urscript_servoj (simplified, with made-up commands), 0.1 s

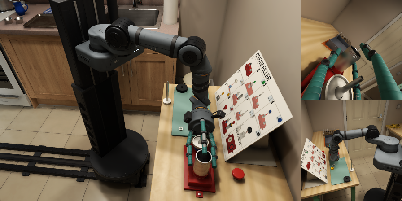R joints 9 -30 88 86 -138 109 -129, 701 -147 982, 56 -83 1, -1 0 100, 75. Torso joints 857. Base. Camera 863 -567 1615, -51 55 -66, 75 66 -2
servoj([0.1588, -0.5249, 1.5435, 1.5092, -2.4057, 1.8964, -2.2551])
rq_move(106)
set_torso([0.857])
set_base([0.000, 0.000, 0.0000])

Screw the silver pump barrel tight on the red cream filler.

servoj([0.1554, -0.5275, 1.5454, 1.5126, -2.4009, 1.8988, -2.2515])
set_base([0.000, 0.000, 0.0002])
